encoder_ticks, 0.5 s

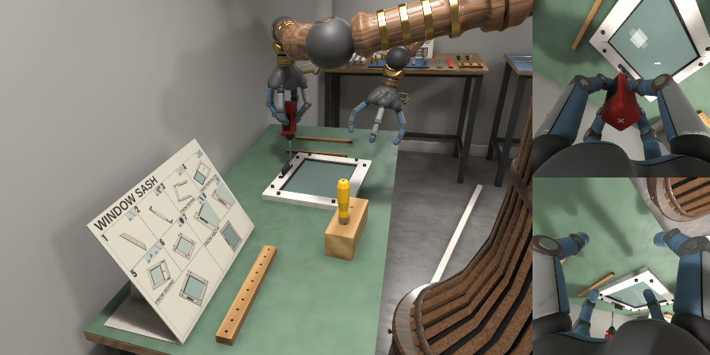R joints 89 81 -132 139 43 -54 -22, 408 -312 79, 23 20 -95, 6 97 22, 149, tips 0 -84 179, 85 0 179, 0 84 179, -84 0 179. L joints 7 77 -88 77 78 -89 61, 694 -127 203, -2 0 -100, -99 16 2, 35, tips 0 27 178, 28 0 179, 1 -28 178, -27 -1 178. Torso joints 467. Base. Camera 442 1147 653, 23 -86 -46, -97 -23 -6
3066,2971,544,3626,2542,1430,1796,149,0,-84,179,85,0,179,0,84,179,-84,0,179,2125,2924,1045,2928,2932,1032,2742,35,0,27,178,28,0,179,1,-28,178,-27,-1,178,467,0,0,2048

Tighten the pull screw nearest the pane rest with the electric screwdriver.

3066,2971,544,3626,2541,1430,1797,149,0,-84,179,85,0,179,0,85,179,-84,0,179,2130,2921,1044,2935,2925,1038,2744,20,-1,-1,161,-14,-3,151,-1,12,151,11,1,152,467,0,0,2048
